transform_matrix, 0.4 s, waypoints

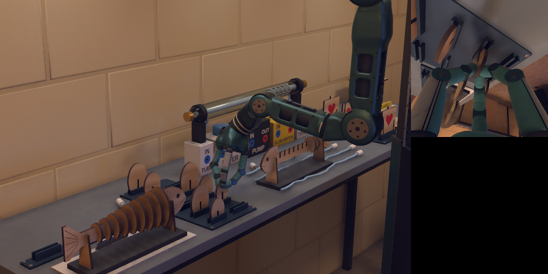R 387 -173 68, 27 20 -94, -60 80 0, 1, tips 0 -13 153, 6 3 149, -5 3 150. Base. Camera 781 1484 711, -20 -94 -29, -98 20 0
matrix: -0.752 -0.600 0.273 0.387 -0.565 0.800 0.203 -0.173 -0.340 -0.001 -0.940 0.068; gripper: 0.001; thumb: 0.000 -0.013 0.153; index: 0.006 0.003 0.149; middle: -0.005 0.003 0.150
base: 0.000 0.000 0.000

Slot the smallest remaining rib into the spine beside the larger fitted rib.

matrix: -0.753 -0.597 0.276 0.385 -0.563 0.802 0.197 -0.183 -0.339 -0.007 -0.941 0.128; gripper: 0.037; thumb: 0.000 0.022 0.128; index: -0.023 -0.016 0.121; middle: 0.025 -0.017 0.120
